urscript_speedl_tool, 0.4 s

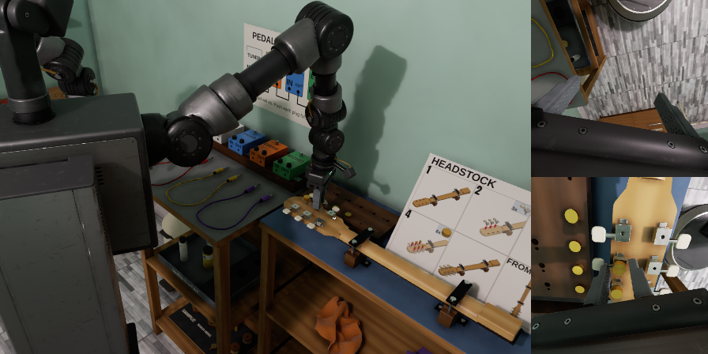R 180 737 1051, 0 100 0, -45 0 -89, 28. L -477 618 1103, 0 100 0, -94 0 -33, 110. Base. Camera 829, 2 53 85, 100 -3 0

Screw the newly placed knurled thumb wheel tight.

speedl(in_tool([0.002, 0.000, -0.002, 0.01, 0.02, -2.24]), a=5) # right
rq_move(190) # right
speedl(in_tool([0.000, 0.000, 0.000, 0.00, 0.00, 0.00]), a=5) # left
rq_move(0) # left
set_base([0.000, 0.000, 0.000])
